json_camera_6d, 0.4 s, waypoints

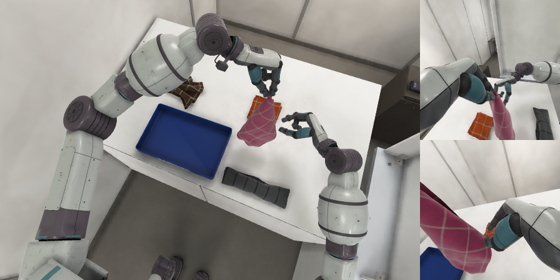R 295 -59 928, -74 -7 67, 37 -88 31, 10, tips 22 37 153, 23 79 155, 9 54 93. L 184 -154 739, 30 62 72, -95 29 15, 0, tips 21 -50 154, 26 -67 156, 9 -56 78. Base. Camera 1847, -4 -36 -93
{"right": {"position": [0.295, -0.059, 0.928], "rotation": [-0.564, -0.476, -0.674, 0.365, -0.876, 0.314], "gripper": 0.010, "thumb": [0.022, 0.037, 0.153], "index": [0.023, 0.079, 0.155], "middle": [0.009, 0.054, 0.093]}, "left": {"position": [0.184, -0.154, 0.739], "rotation": [0.118, 0.727, -0.676, -0.945, 0.291, 0.147], "gripper": 0.000, "thumb": [0.021, -0.050, 0.154], "index": [0.026, -0.067, 0.156], "middle": [0.009, -0.056, 0.078]}, "base": [0.000, 0.000, 0.000]}

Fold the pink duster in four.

{"right": {"position": [0.295, -0.059, 0.928], "rotation": [-0.564, -0.477, -0.674, 0.365, -0.876, 0.314], "gripper": 0.009, "thumb": [0.022, 0.036, 0.154], "index": [0.023, 0.079, 0.155], "middle": [0.009, 0.055, 0.094]}, "left": {"position": [0.184, -0.154, 0.739], "rotation": [0.118, 0.727, -0.676, -0.945, 0.291, 0.147], "gripper": 0.000, "thumb": [0.023, -0.071, 0.146], "index": [0.028, -0.047, 0.148], "middle": [0.009, -0.056, 0.078]}, "base": [0.000, 0.000, 0.000]}
